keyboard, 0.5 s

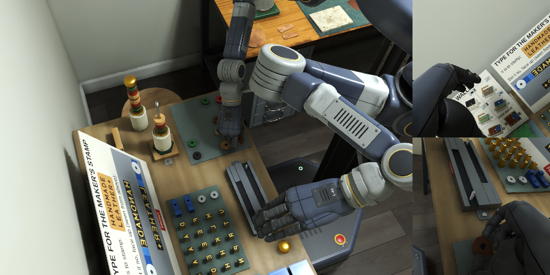R 110 1180 729, 26 96 -8, -31 0 -95, 15, tips 17 26 106, 17 67 108, 6 44 66, -10 41 59, -21 40 53. L 152 761 301, -25 97 -5, 95 26 18, 96, tips 15 12 123, 21 -106 124, 4 -106 125, -13 -107 122, -28 -104 102. Base. Camera 2022, 0 85 53, 100 0 0

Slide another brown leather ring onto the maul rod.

R> a56 r69 s4 e19 x15 ring 0 2 -1
